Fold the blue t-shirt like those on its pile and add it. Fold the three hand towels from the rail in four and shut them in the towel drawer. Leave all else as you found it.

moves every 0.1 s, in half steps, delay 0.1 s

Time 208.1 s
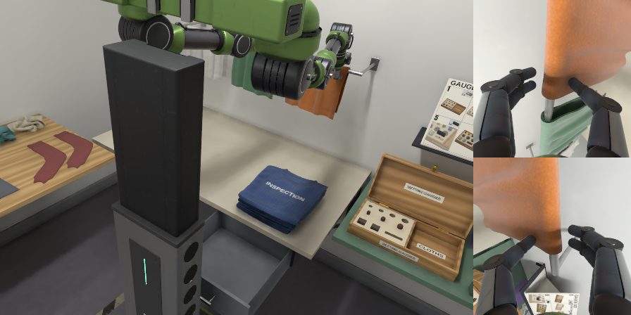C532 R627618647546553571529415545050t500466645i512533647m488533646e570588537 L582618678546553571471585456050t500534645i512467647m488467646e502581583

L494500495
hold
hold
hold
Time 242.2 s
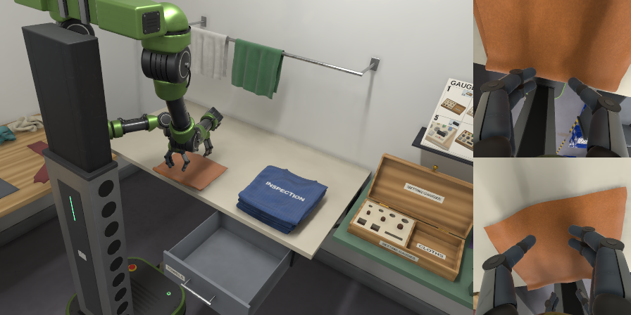C532 R472742650500600500576499435050t500466645i512533646m488533647e463670556 L447742611500600499590500457050t500534646i512467647m488467647e356678577

hold
hold
R500508500502492501500 L506510500500502500500
R500518503500486500500 L510520501
R503526505500480500500 L516526500500504500500
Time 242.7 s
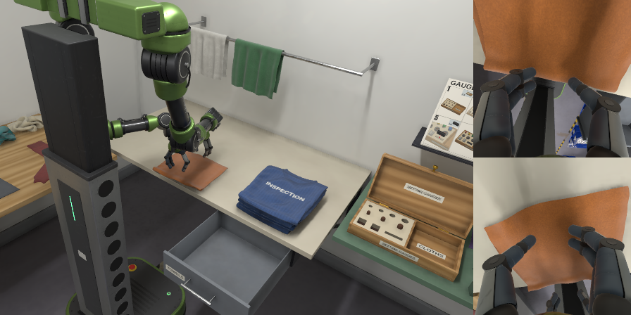C532 R472743650500600500576500435050t500466645i512533646m488533647e463670556 L447743611500600499591500457050t500534646i512467647m488467647e356678577

R502530507500476500500 L517530502500506500500
R503530505500476500500 L517530502500506500500
R500528506500476500500 L517530502501506498500
R500526503 L513526500
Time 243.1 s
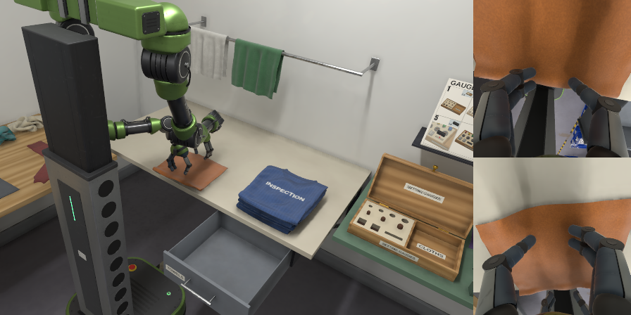C532 R472747651500600500583500444050t500466645i512533646m488533647e464668561 L450747611500600499589500455050t500534646i512467647m488467647e359678579

R500522500 L507522498
R500520497 L501520498
R500518497 L500518497500500500500
R500516500 L498518499
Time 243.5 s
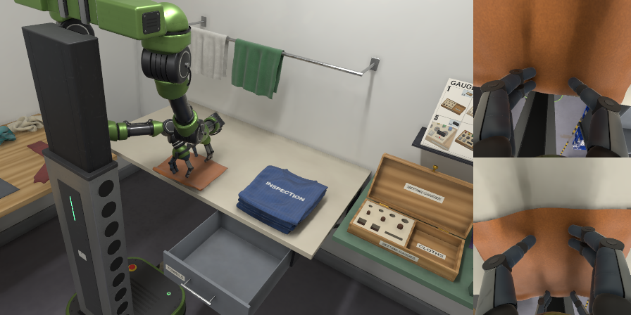C532 R473751651500600500587500450050t500466645i512533646m488533647e466665564 L451751612500600500589500454050t500534646i512467647m488467647e361678580

R498516499 L500518500
R498512499
L498508499
hold
